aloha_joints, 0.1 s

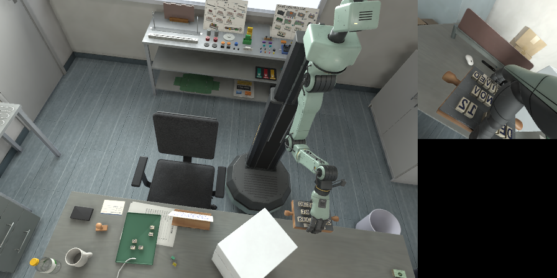R joints -11 8 124 -7 -95 8, 567 90 278, -1 -1 -100, 100 0 -1, 115, tips 19 -21 143, 28 130 146, 5 130 148, -16 130 143. Torso joints 747. Base. Camera 990 -447 1500, -55 -2 -84, -11 99 5
[-0.195, 0.131, 2.159, -0.123, -1.663, 0.144, 1.00, 0.019, -0.021, 0.143, 0.028, 0.130, 0.146, 0.005, 0.130, 0.148, -0.016, 0.130, 0.143, 0.747, 0.000, 0.000, 0.000]

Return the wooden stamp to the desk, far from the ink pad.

[-0.284, 0.163, 2.045, -0.180, -1.594, 0.228, 1.00, 0.016, 0.000, 0.147, 0.027, 0.109, 0.151, 0.005, 0.119, 0.149, -0.015, 0.126, 0.144, 0.747, 0.000, 0.000, 0.000]
